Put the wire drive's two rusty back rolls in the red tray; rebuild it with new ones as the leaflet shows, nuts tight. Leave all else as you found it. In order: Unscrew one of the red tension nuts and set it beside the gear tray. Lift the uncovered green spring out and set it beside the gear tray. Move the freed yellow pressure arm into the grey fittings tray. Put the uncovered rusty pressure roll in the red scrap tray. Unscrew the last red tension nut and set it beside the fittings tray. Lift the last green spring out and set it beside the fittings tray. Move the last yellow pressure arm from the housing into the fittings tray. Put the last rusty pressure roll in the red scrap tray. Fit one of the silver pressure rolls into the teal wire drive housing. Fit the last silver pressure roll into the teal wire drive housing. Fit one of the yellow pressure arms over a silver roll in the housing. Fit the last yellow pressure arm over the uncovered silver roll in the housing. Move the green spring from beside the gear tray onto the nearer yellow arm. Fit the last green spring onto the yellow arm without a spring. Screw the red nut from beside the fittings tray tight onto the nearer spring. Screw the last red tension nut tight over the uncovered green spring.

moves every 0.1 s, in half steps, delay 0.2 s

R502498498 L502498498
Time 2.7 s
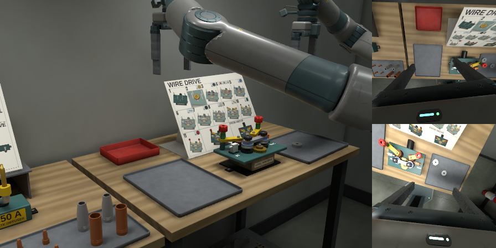C517 R603550571500600500565500576128e666520612 L489544530500600500565500576128e510512456

hold
L500498498500502502500
L500496500502504504500
L498494502502508506500
L496490504504512508500
L494488508505516510500e504488502
L493486510505520512500e506484500
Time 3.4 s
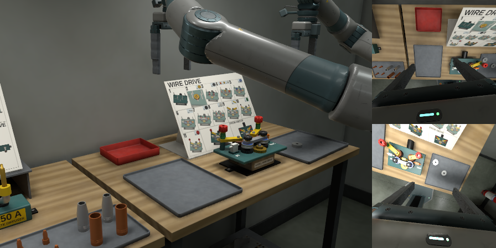C517 R603550571500600500565500576128e666520612 L489543531498600500567501574128e510512456

L491486513505522516500e506482500
L489482515505526518500e506482498
L487478517505530522500e506478496
L485476519503536524500e508476494
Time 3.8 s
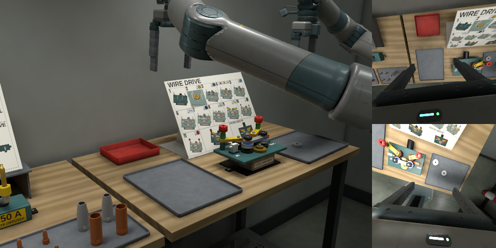C517 R603550571500600500565500576128e666521612 L488542533492600503574504567128e511510455

L485474521504540528500e508474492
L485470523504544530500e507474490
L485468525502548532500e509472487
L483464525500550534500e511468487
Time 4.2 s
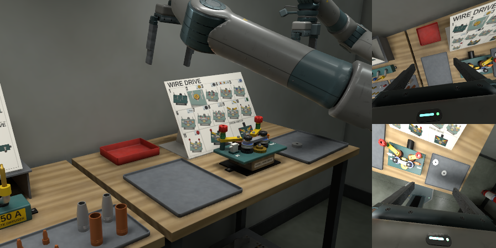C517 R603550571500600500565500576128e666520612 L485538536480598508585513552128e512505453

L486464527496554538500e511468485
L486460527494558540500e511466483
L488458529493560545500e511464481
L490456529489564545500e513464479
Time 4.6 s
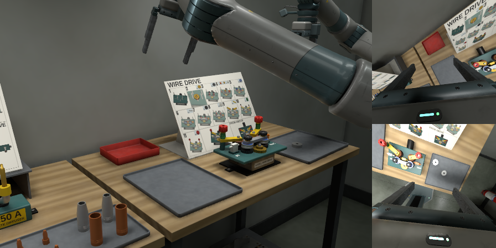C517 R603550571500600500565500576128e666521612 L482533541466593516592530527128e513500450

L492454529485566549500e515462477
L496454528481568551500e515464475
L500456528479570553500e516460473
L505456526475572556500e516460469
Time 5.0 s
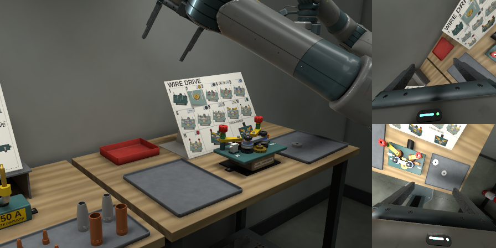C517 R603550571500600500565500576128e666520612 L480526546450583525584553492128e515494446

L511458525471574558500e518460467
L515462523467576560500e520460467
L519466521463576560500e520460465
L525472517460576562500e522460465
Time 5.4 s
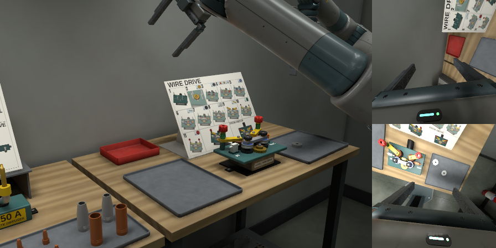C517 R603550571500600500565500576128e666520612 L480519551439570538553571454128e518486441

L531476514458576565500e522462463
L535482514458576569500e522466461
L537484522460580572500e516472461
L536482540468584576500e504488466
